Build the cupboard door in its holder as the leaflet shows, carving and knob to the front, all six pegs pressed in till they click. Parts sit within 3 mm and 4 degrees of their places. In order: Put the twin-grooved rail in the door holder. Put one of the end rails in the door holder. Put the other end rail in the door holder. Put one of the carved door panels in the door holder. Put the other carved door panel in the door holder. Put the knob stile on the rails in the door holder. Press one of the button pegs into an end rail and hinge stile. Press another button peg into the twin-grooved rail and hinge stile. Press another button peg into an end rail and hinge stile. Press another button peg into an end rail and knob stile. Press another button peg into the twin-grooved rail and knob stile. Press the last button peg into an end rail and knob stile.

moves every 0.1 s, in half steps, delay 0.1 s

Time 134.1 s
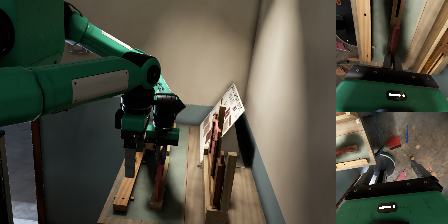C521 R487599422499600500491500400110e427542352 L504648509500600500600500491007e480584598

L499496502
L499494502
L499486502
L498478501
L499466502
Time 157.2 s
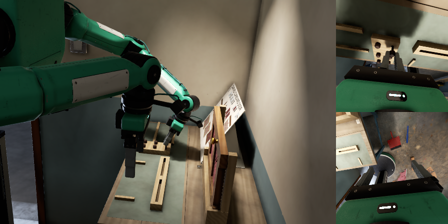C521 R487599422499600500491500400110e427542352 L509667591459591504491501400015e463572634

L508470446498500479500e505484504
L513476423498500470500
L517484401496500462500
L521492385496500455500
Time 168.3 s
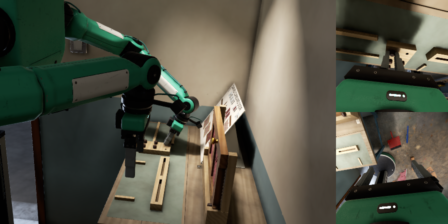C521 R487599422499600500491500400110e427542352 L510673603458591505491501400015e462573635

L498486499
L498476499
L498470499
L500462494499500496500
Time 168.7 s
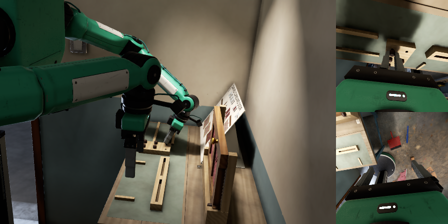C521 R487599422499600500491500400110e427542352 L510670603458591505491501400015e462572636

L502456484498500491500
L507454467499500481500
L510458447498500470500e491476518
L516466426497500460500e492480514
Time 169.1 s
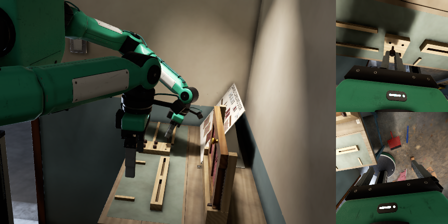C521 R487599422499600500491500400110e427542352 L511662599466594504490501400015e459567640

L521476406495498451500
L528488390495500443500
L531496378494500438500
L532504374493500436500
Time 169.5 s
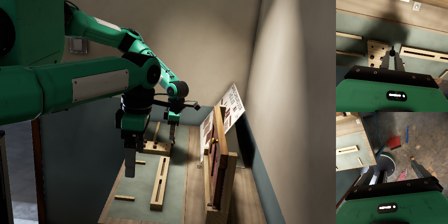C521 R487599422499600500491500400110e427542352 L516657579502600501491502400015e458566642

L535508373493500434500
L537510373493500434500
L538512376493502436500
L542512379493500436500
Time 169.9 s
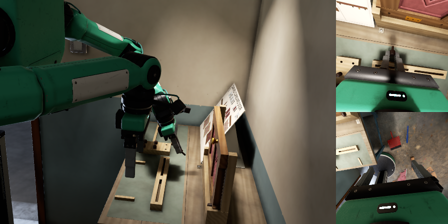C521 R487599422499600500491500400110e427542352 L524658551549587497491501400014e462578632

L543512387494500438500
L543512404496500447500
L538512421497500458500
L530510444498500468500
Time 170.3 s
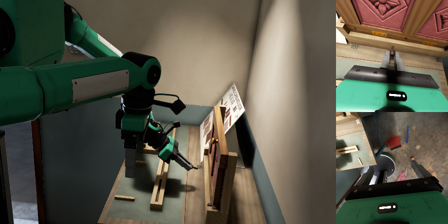C521 R487599422499600500491500400110e427542352 L534661526581558492491500400014e463596613

L522506465499500479500
L513504483499500489500
L505502495499500496500
hold
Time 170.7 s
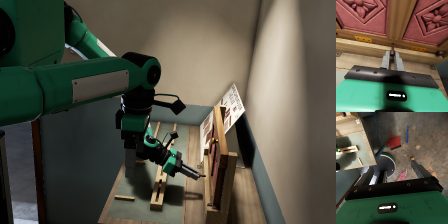C521 R487599422499600500491500400110e427542352 L539662516590543491491500400014e463603602

hold
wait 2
L499500504
L500500506
hold
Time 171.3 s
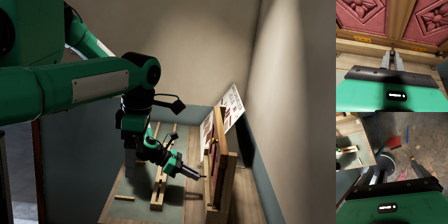C521 R487599422499600500491500400110e427542352 L540663516590543491491500400014e463603602

hold
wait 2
L500498500
L506498500501498498500
L510498501
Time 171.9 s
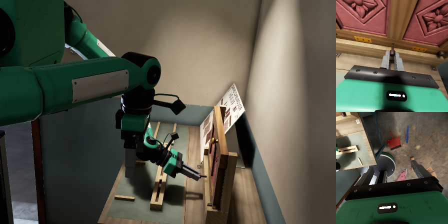C521 R487599422499600500491500400110e427542352 L540663516590543492491500400014e463603602

L513498499e513494489
L515498498
L516498500
L516496500
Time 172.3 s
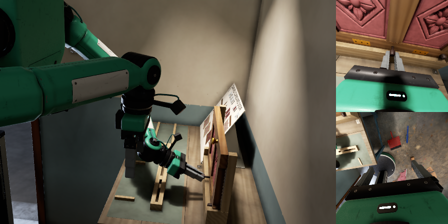C521 R487599422499600500491500400110e427542352 L544663516590542493492501400014e465602600

L519496499500500500500
L523496500
L521496499
L521496499
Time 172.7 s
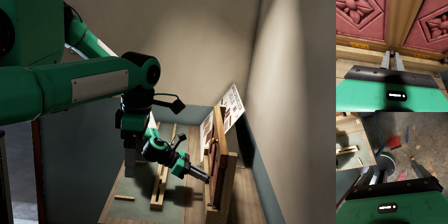C521 R487599422499600500491500400110e427542352 L547663516590543493492501400014e467602599

L518496501
hold
hold
L506496502
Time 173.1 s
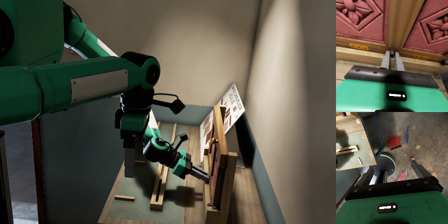C521 R487599422499600500491500400110e427542352 L548663515590543493492501400014e467601598

L499496502501500498510
L499496502501500498508
hold
L493498502
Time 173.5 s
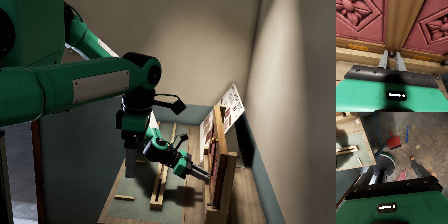C521 R488600422499600500491500400110e427542352 L549663515590542493492501400022e467601598

L491496502
L486494505499500502500
L481494509501500504509
L468492518501500511500
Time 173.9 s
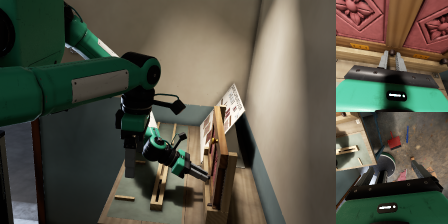C521 R487599422499600500491500400110e427542352 L547662516590543493492501400024e467601599

L457490530501500519500
L448492548501500527500
L441496565502500538500
L439500581504500547500
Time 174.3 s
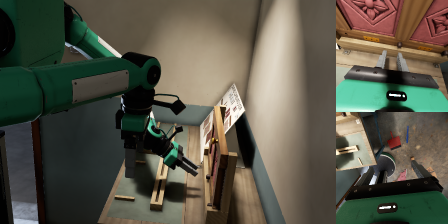C521 R487599422499600500491500400110e427542352 L537661524581558494492501400031e465598608

L440502589506500554500
L441506596505500559500
L440506598504500561500
L441506602505500559500
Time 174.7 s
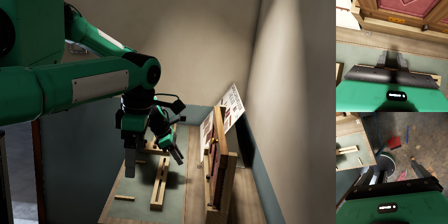C521 R487599422499600500491500400110e427542352 L523662544551586496491501400031e463586625

L441506602505500559500
L441508602506500562500
L443508603506500562500
L446508599505500559500
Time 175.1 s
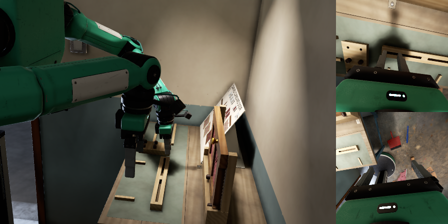C521 R487599422499600500491500400110e427542352 L510664566508600500491501400031e460574637

L447510595504500555500
L454512585503500549500
L462512572503500540500
L471510552503500528500e505500495
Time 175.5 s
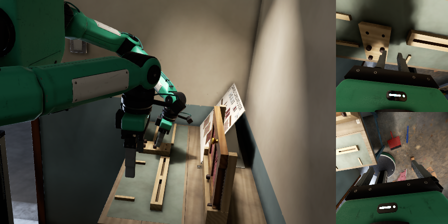C521 R487599422499600500491500400110e427542352 L500667586469595503491500400031e457570641

L480508534502500517500
L490504520502500509500
L494502509
L497500503
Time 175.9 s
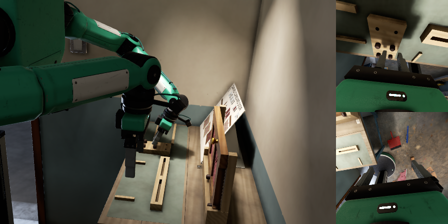C521 R487599422499600500491500400110e427542352 L496668593458591504491500400031e457570641

hold
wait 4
L499498498
hold
hold
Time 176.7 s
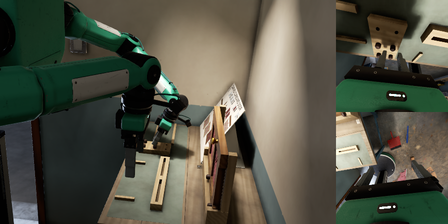C521 R487599422499600500491500400110e427542352 L496668593458591504491500400031e457570641

hold
L498500499
L498502501
L498508501
L498514501501500502500
L496518499
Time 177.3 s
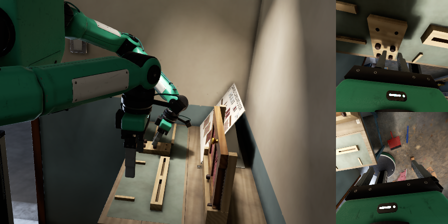C521 R487599422499600500491500400110e427542352 L496669593458591504491500400031e457571640

L498518499500500500500
L498510499
L498504499501500498468
hold
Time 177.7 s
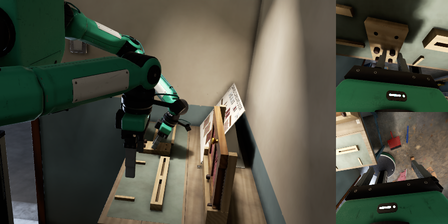C521 R487599422499600500491500400110e427542352 L496673593457590504491500400031e458573639

hold
hold
hold
L498496499
hold
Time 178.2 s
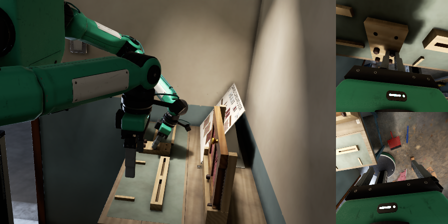C521 R487599422499600500491500400110e427542352 L496673593458591505491501400015e458573639

L498492499
L498486499
L498476501
L498470499
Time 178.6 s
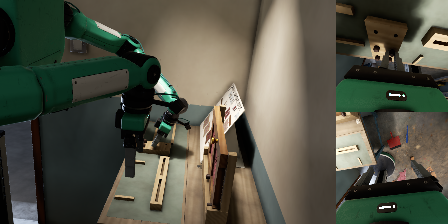C521 R487599422499600500491500400110e427542352 L496671593458591505491501400015e458572639

L501466498499500496500
L506464493498500491500
L516466486497500482500
L527470478498500470500
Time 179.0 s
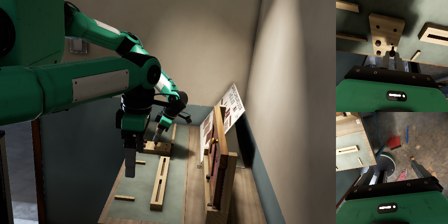C521 R487599422499600500491500400110e427542352 L498664591463593504491500400015e456569642

L537480471497500460500
L548490461495500451500e493488511
L556496455495500443500e492500506
L561500450495500436500e491512502
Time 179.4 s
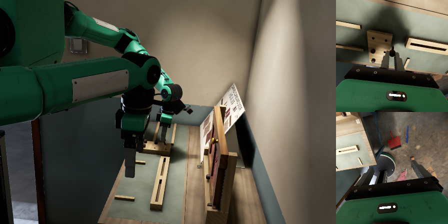C521 R487599422499600500491500400110e427542352 L507661584495600501491501400015e454566645

L563502451495500436500
L563504451493500436500
L565504451493500434500
L565504453493500434500
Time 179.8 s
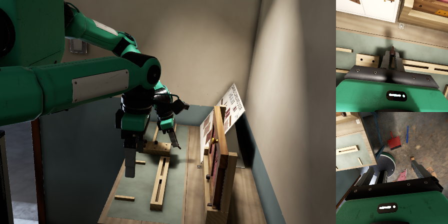C521 R487599422499600500491500400110e427542352 L522662573542591497491501400014e452570645

L562502455495500436500
L559502458494500440500
L553502465494500446500
L545502471496500455500
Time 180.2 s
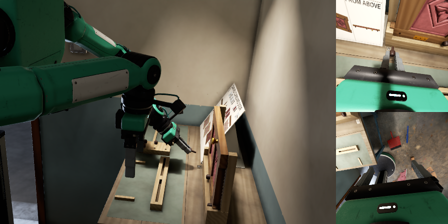C521 R487599422499600500491500400110e427542352 L536662563578563493491500400014e449584639

L532500480499498466500
L522502487498498477500
L514500494499500487500
L504500499
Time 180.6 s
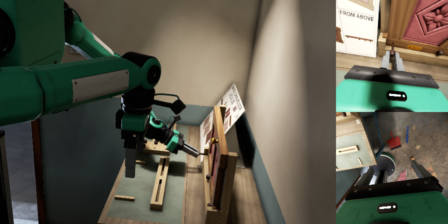C521 R487599422499600500491500400110e427542352 L543663559590544492491500400014e447595632

L502498501501500498500
hold
L498500501
hold
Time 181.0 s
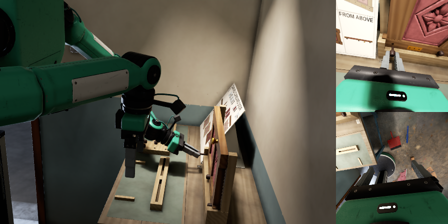C521 R487599422499600500491500400110e427542352 L544663559590543492491500400014e447596631

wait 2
L500498500
L506498502
L510498501500498500500
L511500499
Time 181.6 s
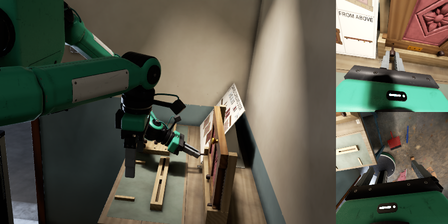C521 R487599422499600500491500400110e427542352 L544663559590543492491501400014e447596631

L513500499
L512498501
L513498499
L515498500
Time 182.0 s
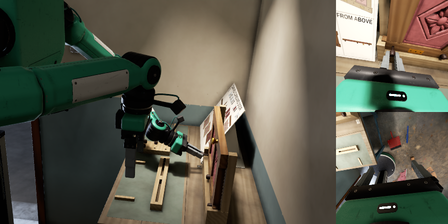C521 R487599422499600500491500400110e427542352 L547663559590543493492501400014e449596629

L515498500
L519498499
L521498499
L519498499
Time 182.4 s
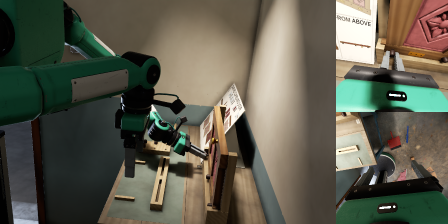C521 R487599422499600500491500400110e427542352 L550663559590543493492500400014e451596628

L521498500
hold
L513498499
hold
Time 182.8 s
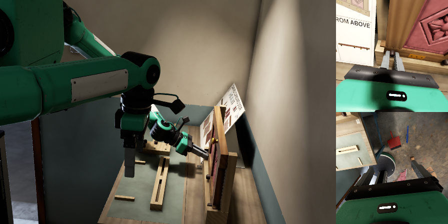C521 R487599422499600500491500400110e427542352 L552663558590543493492501400014e452596627

hold
L506498502
L499498502500500500510
L498498501500500500508
hold
